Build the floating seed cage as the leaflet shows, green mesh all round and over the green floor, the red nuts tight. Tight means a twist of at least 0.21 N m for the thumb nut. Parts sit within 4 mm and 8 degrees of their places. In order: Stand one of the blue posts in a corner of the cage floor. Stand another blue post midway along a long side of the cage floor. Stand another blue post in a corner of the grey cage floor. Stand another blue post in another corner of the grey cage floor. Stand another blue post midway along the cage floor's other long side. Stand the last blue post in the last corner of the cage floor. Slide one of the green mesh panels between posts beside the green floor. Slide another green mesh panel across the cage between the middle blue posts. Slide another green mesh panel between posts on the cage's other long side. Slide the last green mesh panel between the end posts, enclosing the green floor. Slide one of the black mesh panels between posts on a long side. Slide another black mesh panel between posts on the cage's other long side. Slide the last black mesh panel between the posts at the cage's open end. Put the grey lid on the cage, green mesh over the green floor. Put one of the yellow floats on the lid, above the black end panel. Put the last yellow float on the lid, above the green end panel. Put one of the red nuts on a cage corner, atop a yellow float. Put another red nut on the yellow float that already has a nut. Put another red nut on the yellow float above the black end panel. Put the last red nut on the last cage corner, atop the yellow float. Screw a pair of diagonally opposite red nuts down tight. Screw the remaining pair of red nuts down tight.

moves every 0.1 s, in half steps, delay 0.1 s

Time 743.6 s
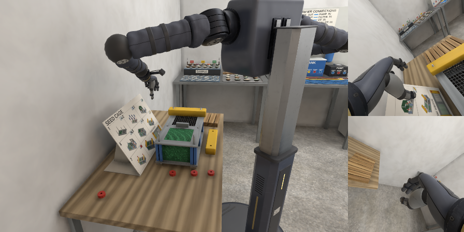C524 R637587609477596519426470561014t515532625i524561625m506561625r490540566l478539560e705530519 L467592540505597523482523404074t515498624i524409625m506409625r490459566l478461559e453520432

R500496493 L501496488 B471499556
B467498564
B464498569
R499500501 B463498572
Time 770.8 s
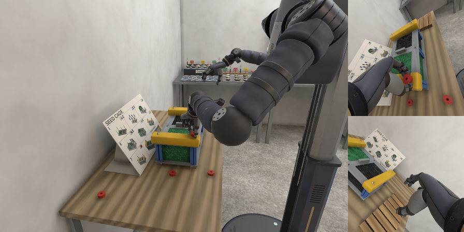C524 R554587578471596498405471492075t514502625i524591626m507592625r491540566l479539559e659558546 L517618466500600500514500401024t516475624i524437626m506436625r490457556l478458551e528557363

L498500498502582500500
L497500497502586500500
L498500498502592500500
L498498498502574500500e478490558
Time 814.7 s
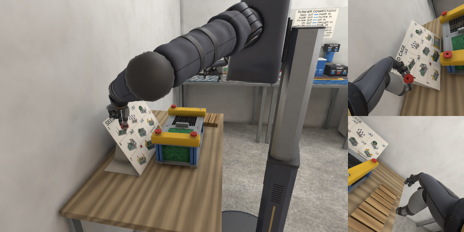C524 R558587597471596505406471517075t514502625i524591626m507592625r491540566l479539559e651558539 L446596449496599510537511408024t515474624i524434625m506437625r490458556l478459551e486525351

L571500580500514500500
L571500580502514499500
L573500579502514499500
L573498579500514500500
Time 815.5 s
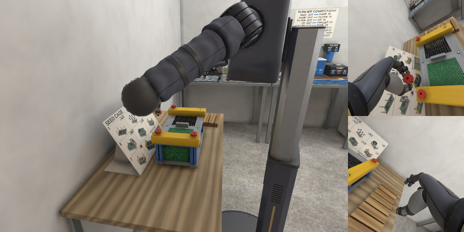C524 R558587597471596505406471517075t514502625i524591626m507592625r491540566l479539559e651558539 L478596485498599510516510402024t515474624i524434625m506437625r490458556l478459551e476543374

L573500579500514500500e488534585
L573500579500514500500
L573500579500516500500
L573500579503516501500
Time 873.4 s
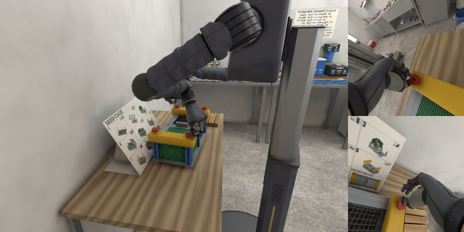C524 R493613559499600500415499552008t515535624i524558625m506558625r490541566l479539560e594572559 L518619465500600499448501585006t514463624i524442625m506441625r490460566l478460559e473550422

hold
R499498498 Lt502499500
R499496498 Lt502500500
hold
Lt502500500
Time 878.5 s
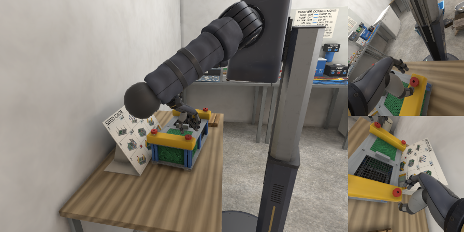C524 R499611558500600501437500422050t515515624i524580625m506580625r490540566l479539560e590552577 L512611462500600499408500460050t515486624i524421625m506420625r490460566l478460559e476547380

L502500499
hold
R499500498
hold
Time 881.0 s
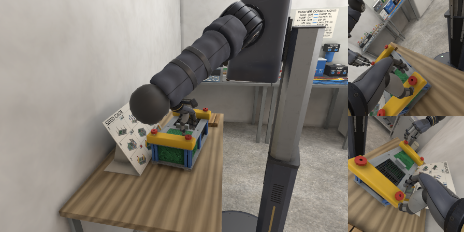C524 R501611555500600500481500402050t515515624i524580625m506580625r490541566l479539560e579553576 L510611460500600500439500421050t515486624i524421625m506420625r490460566l478460559e482545367

L502500499
hold
hold
hold
R500516500t500506500i500495500m500495500 L500516500t500495500i500505500m500505500
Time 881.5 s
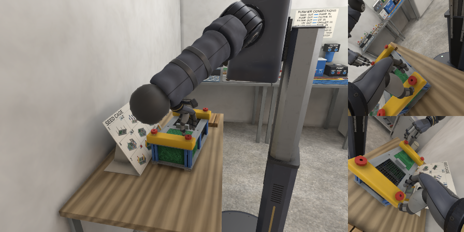C524 R501611555500600500481500402050t515515624i524580625m506580625r490540566l479539560e579553576 L510611460500600500439500421050t515486624i524421625m506420625r490460566l478460559e483545367

R500530500 L500530500
R501534497i500495500m500495500 L502534499t500495500i500505500m500505500
R501530497t500504500m500499500 L500530500t500498500i500501500m500501500
R500520500t501513498i499493499m500494499r500500498l500500498 L502518499t500487498i499507499m500506498r500500498l501500499
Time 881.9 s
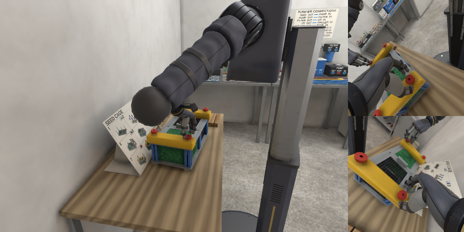C524 R501616555500600500481500402039t515520624i524575625m506575625r490540566l479539560e578555574 L510616460500600500439500421041t515481624i524425625m506425625r490460566l478460559e483547367

R500506500t500504500i500497500m500498500r499500500l500500499 Lt500497500i500502500m500502500r499500500l501500500
Rt500496500i500501500m500500501r500500501 Lt501487497i499508499m500508498r500500498l501500499
Rt500493501m500502501l500500501 L500500500t500505501i501498501m500498501r500500501l500501501
Rt500495500i500502500 Lt499506501
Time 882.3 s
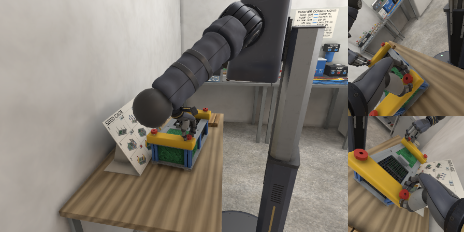C524 R501619555500600500481500402032t515525624i524571625m506572625r490540566l478539559e578556573 L510619460500600500439500421030t515475624i523430625m506430624r490460565l479460559e484548367

Rt500499500 Lt499508501l500500501
Lt500503501i500498500
Lt501500500
Lt500498500
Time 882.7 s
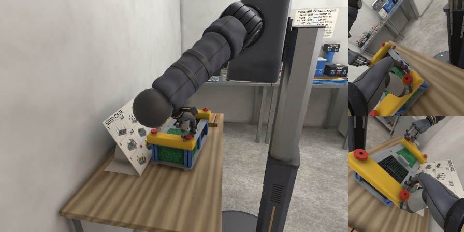C524 R501619555500600500481500402037t515521624i524573625m506573626r490540566l478539560e578556573 L510619460500600500439500421039t515481625i524428626m506427625r490460566l479461560e484548367

hold
Rt500505500i500495500m500494500 Lt500494500i500506500m500505500
L501500502t500494500
Rt500505500i500495500m500494500 Lt500495500i500506500m500505500
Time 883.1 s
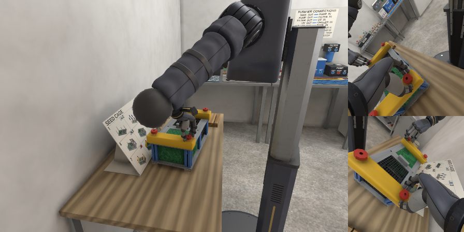C524 R501619555500600500481500402035t515522624i524572625m506572626r490540566l478539560e578556573 L510619460500600500439500421035t515478625i524428626m506428625r490460566l479461560e484548367

Rt500504500i500495500m500494500 L501500502t500500499i500506500m500505500
Rt500504500i500495500m500499499 Li500506500m500505500
Rt500507498i499497499m500496498r500500499 Li500501500m500505500
R501502502500512500500t502521493i499491497m500490495r500500497l501501498 L500500500500516500500i499503499m500501500
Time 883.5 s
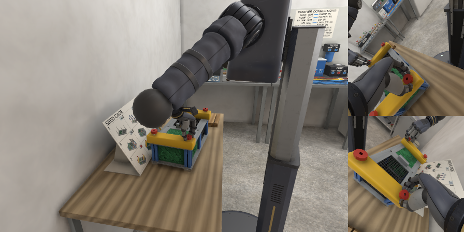C524 R501619554500600500481500402026t515526625i524567626m506566626r490540566l478539560e578556573 L511619460500600500439500421027t515476624i524435626m506435625r490460566l479461560e484548368

R500502500500534500500t503531488i498486495m500485494 L500500500500548500500t501485497i498509497m500505497r500500499l500500499
R500500500500538500500t503524492i498488496m500488495r500500497l501500497 L500500500500552500500t502474493i498514495m499510495r500500497l501500497
R500500500500520500500t505525491i498488496m499487495r500500497l501500498 L499500498500528500500t502473492i498516495m499511495
R500498500500506500500t507528489i498487496m499485494l500500498 Lt500470489i498518493m500511495r500500497l501500497
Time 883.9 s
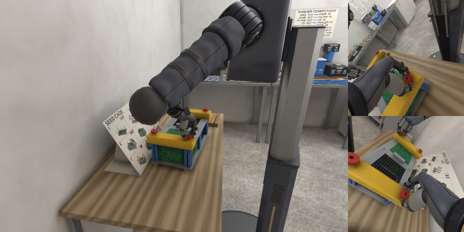C524 R501619555500600500464500407022t512529624i524566625m507566625r490541563l479540557e583556574 L510619460500600500421500439023t517475624i524435626m506437624r490460565l479461558e480548373

Rt508531487i497485495m499483493r500500497l500500498 Lt499467487i497520492m500512494r500500497
Rt509532486l500500498 Lt499466486i497521492m500513494r500500497l500500498
Ri497484494r500500497l500501498 Lr500500497l500500498
Rt510532486l500501498 Lr500500497l500499498
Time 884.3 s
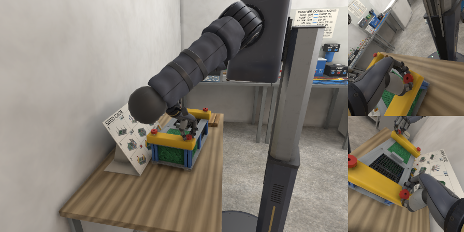C524 R501619555500600500461500408021t512529623i524566625m507566625r491540560l479540555e584556574 L510619460500600500419500441022t518473624i524435626m505438624r490460561l479461555e480548374

R499500498500510500500e507494505 L502500499500510500500e490496512
R499500498500528500500m498482492r499501498l500501498 L502500499500528500500r500499498l500499498
R499500498500540500500 L502500499500542500500
R497500499500546500500t512533486i497485495 L502500499500546500500t497468487l500499498
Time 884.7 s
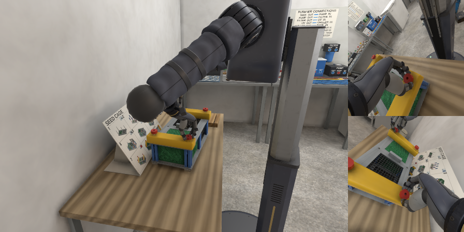C524 R501619555501600500453500412021t511529623i524565624m506565625r490541558l479541552e586555575 L510619460500600500414500449021t519473624i525436626m505438624r490460558l479460553e478548376

R497498499501546502500t514532486r500502499 L502500499499546498500t495468486r499499499
R498498501501546502500 L501500497499546498500
R498500501500546500500t517533486 L501500497500546500500t492467486r500499499
R498500501500546500500 L501500497498546501500
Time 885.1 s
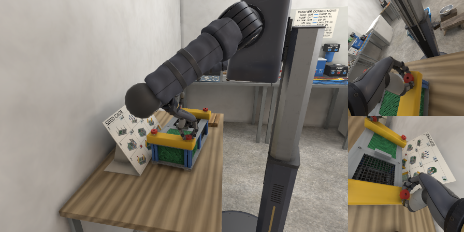C524 R501619554500600500427500431020t509529623i524564624m505565625r490543556l478542551e593555575 L510619461500600500402500480020t522472624i525436626m505439624r490459557l478459551e475549385

R497498499501536502500 L501500497498536501500t490468486r500498499
R498498501501520502500t519533485i497485495 L500500496500518500500
Lt488468486
L499500498
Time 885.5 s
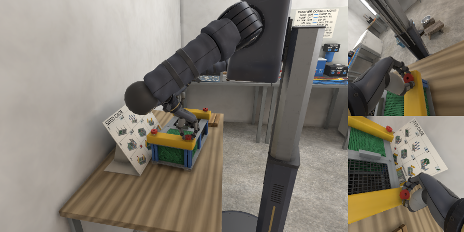C524 R501619554500600500413500450020t508529623i524564624m505565625r490543556l478542551e598556575 L511619460500600500400500503020t523472624i525436625m505439624r490457556l478459551e474549391

Rt520534485 Lt487468486
hold
Lt486468486
Rt521534484
hold
R497500499500502500500t512518495i498492498m500491497 L500500500500502500500t493483495i498510497m501507497
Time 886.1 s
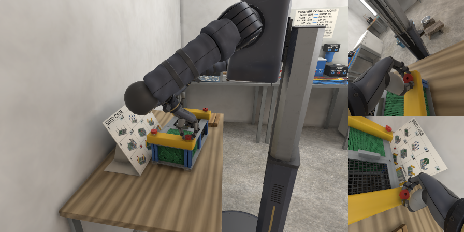C524 R501619554500600500413500450020t509529623i524564625m505565625r490543556l478542551e598556575 L511619460500600500400500502020t522472624i525436625m504438624r490457556l478459551e474549391

R497500499502498499500t499500500i500499500m500499500 L500500500500498500500t501500500i500501500m500501500
R497500499502494499500t499499500i500501500m500502500 L499500498500496500500t500501500i500499500m500499500
R500500500500494500500t500498500i500503500m500503500 L497500499500494500500t499502500i500497500m500497500
R500500500500494500500t501498500i500504500m500504500 L497502499500476500500t499503500i500496500m500496500
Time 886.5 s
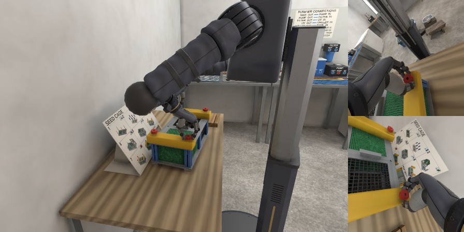C524 R501619554500600500415500447024t508526624i525566625m505566625r490543556l478542551e597556575 L511619460500600500400500499024t523474624i525434626m504437625r490457556l478459551e474549390

Rt502493500i500507500m500506500r500499502l500499501 L500500500500450500500t497507500i500492500m500492500r500501502l500501501
Rt504494500i499506500m501504500r500497503l500499504 L500500500500432500500t495505500i499492499m501492500r500503503l501503503
Rt505496500i499503500r500498506l500499503 L501500497501426502500t494502500i499493499r500501505l501502505e521490437
Rm501501500r500499504l501499505 L501500497501426502500i499498500m501498501r500501504
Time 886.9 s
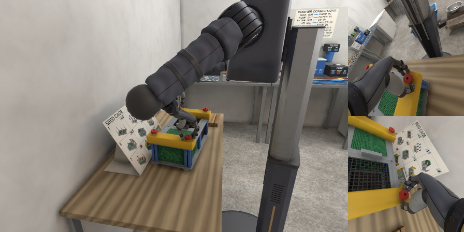C524 R500619555500600500416500445037t511521624i524573625m505572625r490541559l478540554e596555575 L510619460500600499408500461038t519480624i524426625m505428625r490459558l479461553e477549381

Rt503500500r500500503l501499504 L502500499502426499500i500501501
Rt501500501r500500502l501499504 L501498502502442499500t498500500r500500502l500500502
Rr500500502l500500502 Li500502500m501500500r500500502
Rr500500502 L500500500500494500500r500500502l500500502
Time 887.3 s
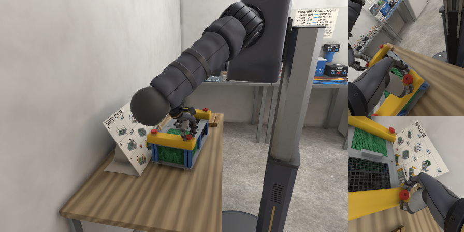C524 R501619554500600500416500445038t514520624i524573625m506573625r490540563l479539559e597556575 L511619460500600500436500423038t516480624i524426626m506427626r490459562l479461557e482547369

Rt501501500r500500502l500500501 L498502501r500500502
Rr500500502 Lr500500502l500500502
Lr500500502
hold
Lr500501501
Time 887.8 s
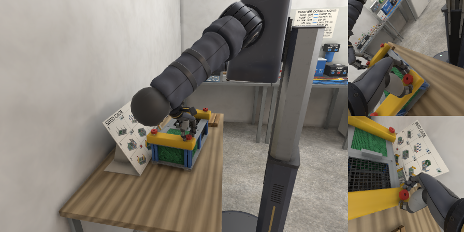C524 R501619555500600500416500445037t515521624i524573625m506573625r490540566l479539560e597555575 L510619460500600500436500423038t515480624i524427625m507427625r490459565l478461559e483547369

Lt500497501i500504500m500504500
Lt500496501i500505500m500505500
Lt500496500i500505500m500505500
Lt500494500i500505500m500505500
Lt500497500i500505500m500505500
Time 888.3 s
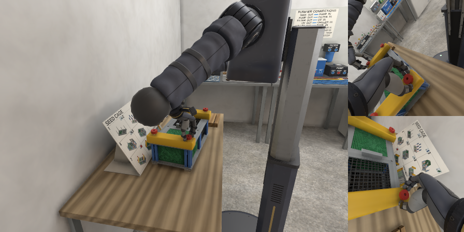C524 R501619554500600500416500445037t515521624i524573625m506573625r490540566l479539560e597555575 L510619460500600500436500423031t515477625i524432625m507432625r490460566l478461559e483547369

Lt500499500i500505500m500505500
Lt500497500i500501500m500501500
Lt501483496i499507498m499506497r500500499l501500499
Lt503469490i498513496m499511495r500500497l501500497
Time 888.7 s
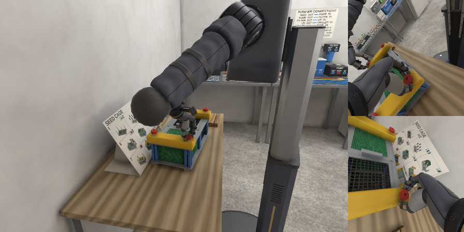C524 R501619555500600500416500445037t515521624i524573625m506573625r490540566l479539560e597556575 L510619460500600500436500423026t515477625i524435626m507436626r490460566l478461559e482547369

Lt504461483i497518493m499516492
Lt504463484r500500497l501500497
Lt504463484i497519493m499517492r500500497
Lr500500497l501499498
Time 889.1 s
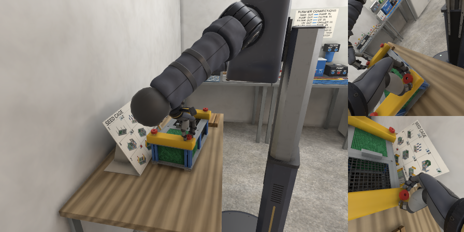C524 R501619554500600500416500445037t515521624i524573625m506573625r490540566l479539560e597556575 L510619460500600500436500423022t515474624i524436625m506436625r490460562l479461556e483547369

Lr500500497l500500498
hold
Lr500499497l500500498
L501500502500504500500
L501500502500522500500
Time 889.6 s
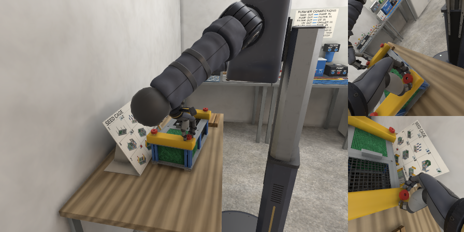C524 R501619554500600500416500445037t515521624i524573625m506573625r490540566l479539560e597556575 L510619460500600500436500423022t514474624i525436625m505437625r491460558l479461553e483547369

L501500502500540500500r499499499l500499499
L503500501500548500500t505466487i497518494m501515494r499499499
L502500499500550500500t503465486i497519493l500499499
L504500498498552501500t500463484i497520492r500499499l500499499
